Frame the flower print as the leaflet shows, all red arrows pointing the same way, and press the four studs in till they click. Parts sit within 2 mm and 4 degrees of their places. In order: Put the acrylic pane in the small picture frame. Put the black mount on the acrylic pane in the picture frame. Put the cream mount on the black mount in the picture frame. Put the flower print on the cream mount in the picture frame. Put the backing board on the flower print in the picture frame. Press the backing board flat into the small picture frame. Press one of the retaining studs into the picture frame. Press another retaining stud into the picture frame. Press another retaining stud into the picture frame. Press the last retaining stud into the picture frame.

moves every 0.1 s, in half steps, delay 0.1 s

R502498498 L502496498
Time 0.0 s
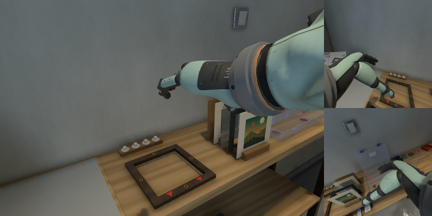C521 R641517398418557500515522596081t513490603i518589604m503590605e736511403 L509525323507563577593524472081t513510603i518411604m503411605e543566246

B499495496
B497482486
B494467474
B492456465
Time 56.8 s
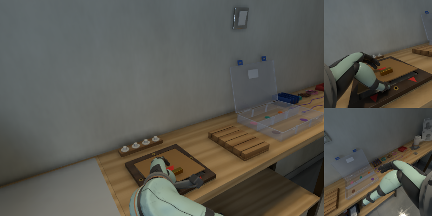C521 R686517400419558513530522593081t513490603i518589604m503590605e781512389 L499594361542572556548535420053t513494604i518428605m504428605e557587294

L511492484
L508468489
L502446498t499500500
L497440508
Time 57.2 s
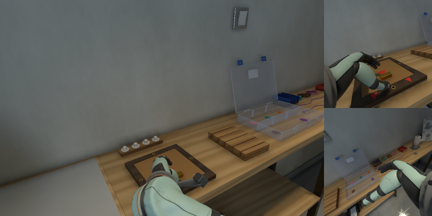C521 R686517400419558513530522593081t513490603i518589604m503590605e781512389 L501590359541572556548534419052t513493604i518428605m504428605e558586291

L494448511e481474513
L497468508
L500486502
hold
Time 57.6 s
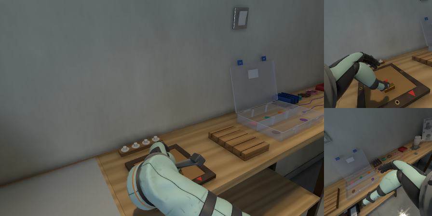C521 R686517400419557513530522593081t513490603i518589604m503590605e781511389 L499581361541572555548534419052t512493604i518428605m504428605e555581292

hold
R502496498 L502494498
R503482494e504484490 L503482496e496474485
R504466490502500500500e508464479 L503466496502502500500e495448473
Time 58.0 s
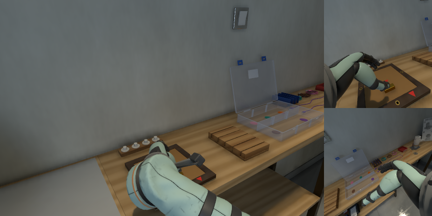C521 R686517400419558513530522593081t513490603i518589604m503590605e781511389 L499581361541572556548534419052t512493604i518428605m504428605e554581292

R504456490e508454475 L503456494e495438473
R503460496e507460481 L503458496500500500500e497444481
R503474505e506470487 L502472500e498456489
R503492509498500500500 L502490502e499476494
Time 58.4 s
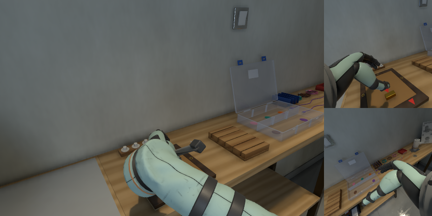C521 R686508399419557513530521593081t513490603i518589604m503590605e783502384 L499572360542572556548535419052t512493604i518428605m504428605e553569286

R501502504 L502500502
hold
hold
hold
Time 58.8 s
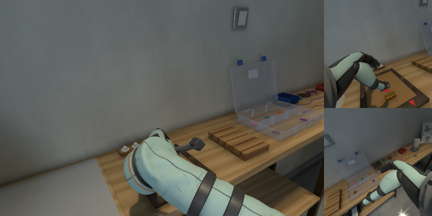C521 R686508400419558513530522593081t513490603i518589604m503590605e783501384 L499573361542572555548535419052t512493604i518428605m504428605e553566285

B500501500
B504510503
B509525507
B512537510
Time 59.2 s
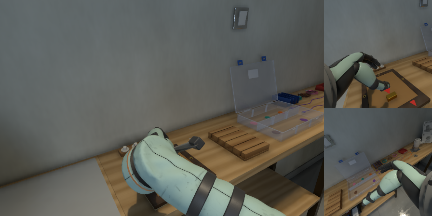C521 R684508400419557513530522593081t513490603i518589604m503590605e781501384 L497571360541572556548535420052t512493604i518428605m504428605e552566285

L484510501498500498500 B513542511
B513538510
B509526507
hold
